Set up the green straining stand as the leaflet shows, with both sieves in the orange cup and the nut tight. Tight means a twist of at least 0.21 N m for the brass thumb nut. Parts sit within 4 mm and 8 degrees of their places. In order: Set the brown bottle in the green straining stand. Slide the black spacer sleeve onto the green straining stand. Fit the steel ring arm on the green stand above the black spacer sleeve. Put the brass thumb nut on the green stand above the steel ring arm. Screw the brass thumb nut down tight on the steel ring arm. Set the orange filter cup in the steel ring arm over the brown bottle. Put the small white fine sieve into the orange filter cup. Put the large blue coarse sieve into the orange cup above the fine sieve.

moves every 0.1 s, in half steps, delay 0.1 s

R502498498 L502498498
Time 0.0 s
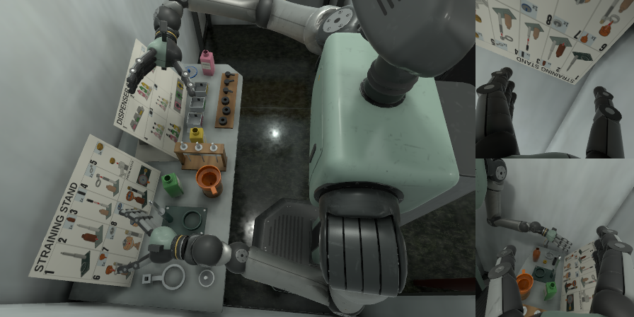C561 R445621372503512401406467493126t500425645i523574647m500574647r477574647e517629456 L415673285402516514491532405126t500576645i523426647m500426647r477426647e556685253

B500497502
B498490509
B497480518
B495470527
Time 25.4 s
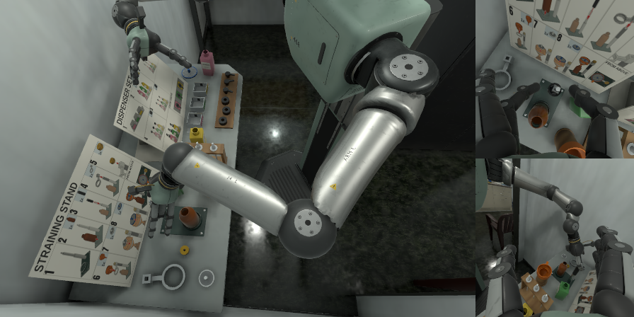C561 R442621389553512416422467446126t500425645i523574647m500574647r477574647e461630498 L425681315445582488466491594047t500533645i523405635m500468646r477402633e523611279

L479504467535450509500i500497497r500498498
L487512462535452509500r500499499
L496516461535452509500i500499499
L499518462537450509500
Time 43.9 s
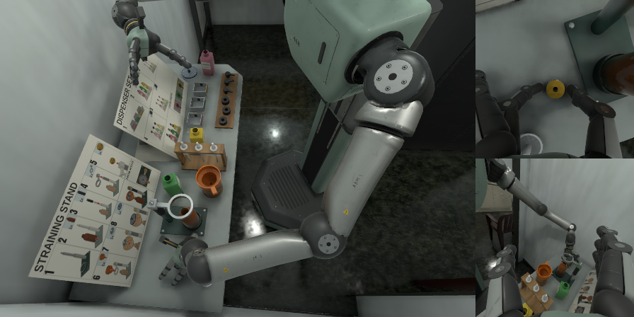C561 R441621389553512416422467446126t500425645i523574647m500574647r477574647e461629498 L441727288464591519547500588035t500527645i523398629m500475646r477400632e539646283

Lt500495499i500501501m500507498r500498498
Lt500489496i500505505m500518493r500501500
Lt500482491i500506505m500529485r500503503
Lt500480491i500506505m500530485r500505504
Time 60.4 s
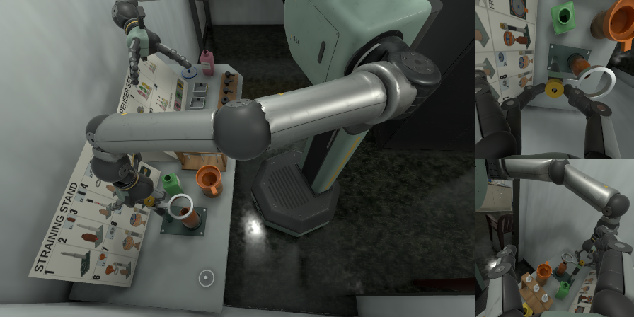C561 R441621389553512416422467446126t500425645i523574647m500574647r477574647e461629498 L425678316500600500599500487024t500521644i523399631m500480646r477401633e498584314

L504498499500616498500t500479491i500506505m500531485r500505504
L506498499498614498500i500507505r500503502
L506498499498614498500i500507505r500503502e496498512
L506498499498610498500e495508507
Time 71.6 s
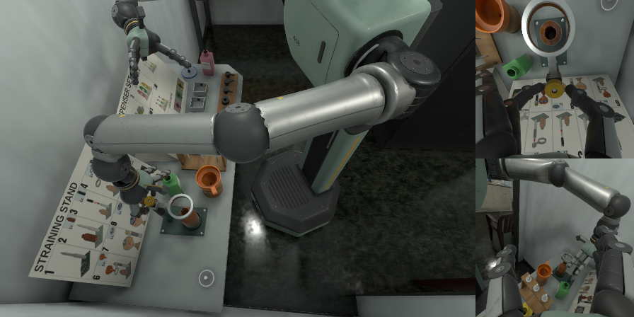C561 R441621389553512416422467446126t500425645i523574647m500574647r477574647e461629498 L424678316500600500474500404034t500527645i523402633m500475647r477400632e498588313

L506498499502390502500i500496496e494502511
L504496499500390502500i500497497e494502511
L504498499500390502500r500498498e495506509
L506500501502390502500e495510507
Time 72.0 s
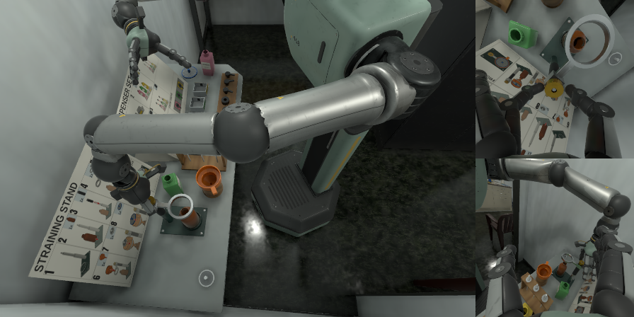C561 R441621389553512416422467446126t500425645i523574647m500574647r477574647e461629498 L424678316500600500561500421034t500527645i523398630m500475647r477401633e498587313

L506500501502392502500e495508509
L506498499502390502500r500498498e495506509
L506498499502392502500e495506509
L506498499502390502500r500495496e495506509
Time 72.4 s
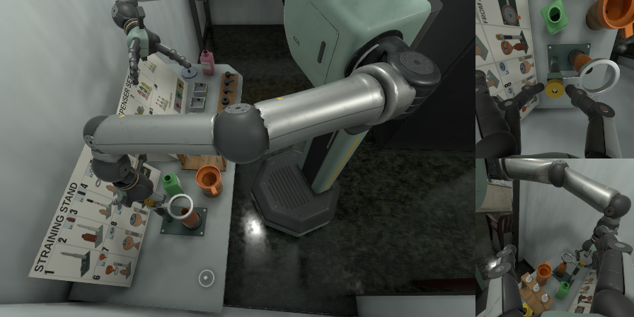C561 R441621389553512416422467446126t500425645i523574647m500574647r477574647e461629498 L425678316500600500598500481034t500527645i523398629m500475647r477402633e498588313

L504498499500392502500e495508509
L504498501500398502500
L506500501502436502500
Lr500498498
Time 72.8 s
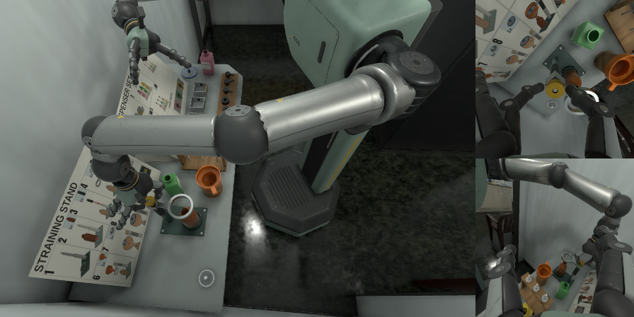C561 R441621389553512416422467446126t500425645i523574647m500574647r477574647e461629498 L424678316500600500578500563034t500527645i523398629m500475647r477399631e497589313

L506498499500498500500
L504498499
Lr500497498
hold
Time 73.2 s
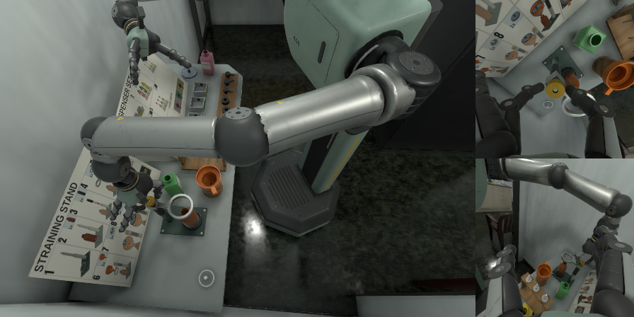C561 R441621389553512416422467446126t500425645i523574647m500574647r477574647e461629498 L424678316500600500576500565034t500527645i523398629m500475647r477400631e497590313

Lt500499500m500502500r500498498
L506498499500508500500t500495500m500505500
L506498499500518500500e497494510
L506498501500534500500t500495500m500505500
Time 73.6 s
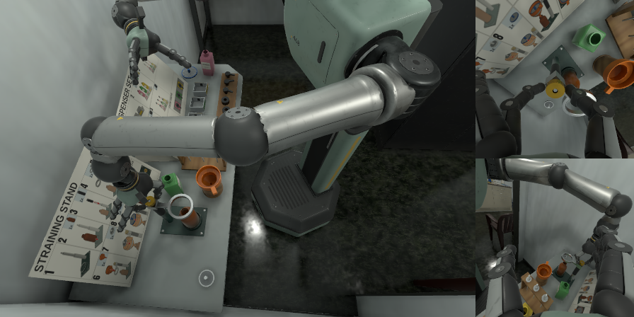C561 R441621389553512416422467446126t500425645i523574647m500574647r477574647e461629498 L425678316500600500578500562029t500525645i523398629m500478647r477397629e497590313

L504498501500552500500t500499499m500503499
L504498501500578500500t500491497i500503503m500515494r500504503
L504498499498604500500t500483493i500506505m500526488r500506505
L504498499498618498500t500478491m500532484r500506505e498476516
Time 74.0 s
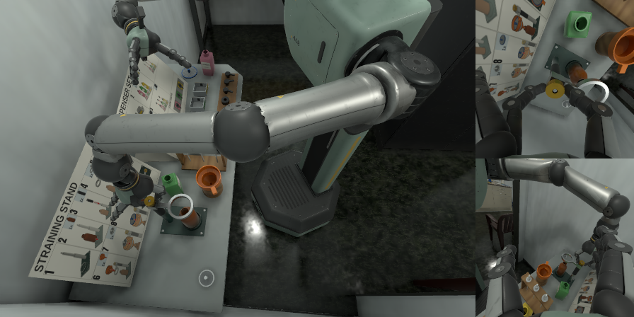C561 R441621389553512416422467446126t500425645i523574647m500574647r477574647e461629498 L425679316500600500598500518025t500523644i523399630m500480646r477399630e498587313

L504496499500618498500i500506505m500530485r500506505
L504496499500616498500i500506505m500531485r500506505
L504496499500612500500i500507505r500507505
L504496499498612500500i500507505r500507504e499492510
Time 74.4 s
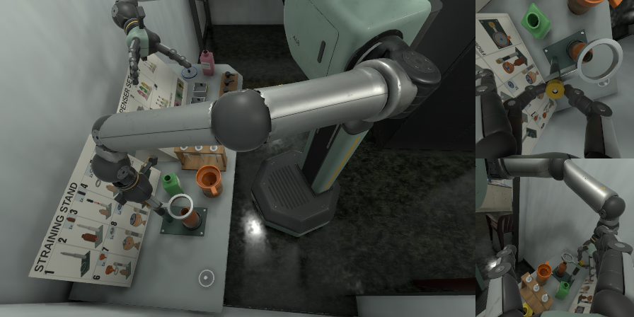C561 R441621389553512416422467446126t500425645i523574647m500574647r477574647e461629498 L425679317500600500576500436023t500522644i523406636m500481646r477406636e498581315

L504496499498610500500r500507504e495504509
L505496497498612498500i500505503r500507504e495506509
L505496497498612498500r500507504e495504509
L505496497498614498500r500507504e495506509
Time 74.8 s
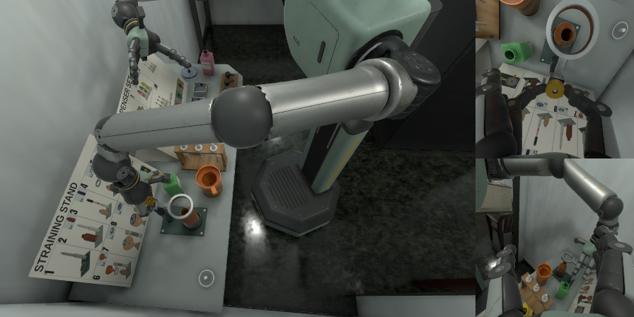C561 R441621389553512416422467446126t500425645i523574647m500574647r477574647e461629498 L425679317500600500503500400023t500521644i523413641m500481646r477414641e498579315

L505496497498612498500i500503502r500506503e495508507
L505496497498610500500e495506507
L503496496500612500500e495506507
L503496496498614500500e495506507
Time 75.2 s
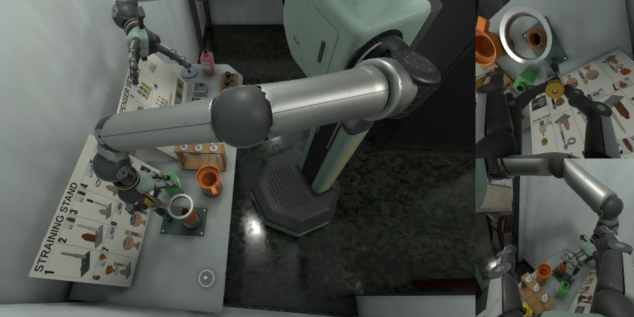C561 R441621389553512416422467446126t500425645i523574647m500574647r477574647e461629498 L425679317500600500435500424023t500521644i523415642m500481646r477420644e498579315

L503496496498612500500i500499499r500502501e495506507
L503496496498612500500e495504507
L502496498498612500500e495504507
L502496498498612500500i500502501e495506507
